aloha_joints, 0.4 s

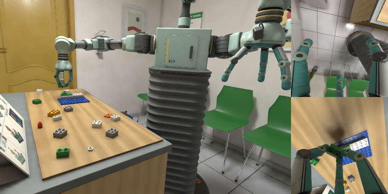R joints 91 121 -95 100 -124 103 44, 130 -677 98, 0 -1 -100, 12 99 -1, 21, tips 0 -38 147, 7 4 145, -8 4 145. L joints 104 44 -87 102 -121 124 -74, 481 226 249, 0 0 -100, 0 -100 0, 142, tips 0 82 147, 71 -41 147, -71 -41 147. Torso joints 340. Base. Camera 1025 23 298, -95 -20 -23, -22 97 6
[1.814, 0.766, -1.525, 1.785, -2.106, 2.164, -1.283, 1.00, 0.000, 0.082, 0.147, 0.071, -0.041, 0.147, -0.071, -0.041, 0.147, 1.585, 2.104, -1.666, 1.739, -2.162, 1.795, 0.765, 0.15, 0.000, -0.038, 0.147, 0.007, 0.004, 0.145, -0.008, 0.004, 0.145, 0.340, 0.000, 0.000, 0.000]

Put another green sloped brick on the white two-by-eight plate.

[1.811, 0.765, -1.525, 1.786, -2.107, 2.161, -1.281, 1.00, 0.000, 0.082, 0.147, 0.071, -0.041, 0.147, -0.071, -0.041, 0.147, 1.709, 2.191, -1.715, 1.987, -2.285, 1.921, 1.440, 0.04, 0.000, -0.025, 0.143, 0.006, -0.004, 0.143, -0.005, -0.004, 0.142, 0.341, 0.000, 0.000, 0.000]
